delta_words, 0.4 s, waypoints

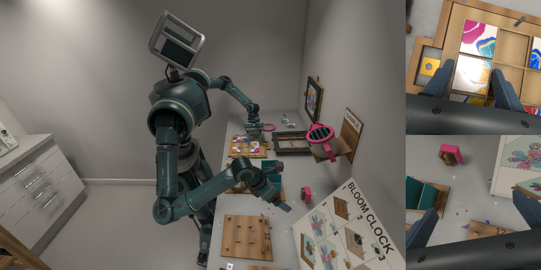R 170 589 487, 56 82 14, 25 0 -97, 110. L 201 720 1010, -9 85 -52, -99 0 17, 56. Base. Camera 751, -9 52 85, 99 16 0

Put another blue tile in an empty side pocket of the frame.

L right 3 up 45 away 1 ccw 1 open 8 B500500500
